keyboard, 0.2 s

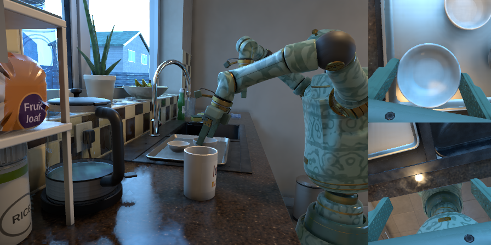R 269 48 1133, 0 100 0, 21 0 98, 110. L 79 191 840, -33 93 15, 44 1 90, 83. Camera 267, 0 16 99, 100 -3 0

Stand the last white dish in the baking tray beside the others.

L> a8 f23 w11 x10
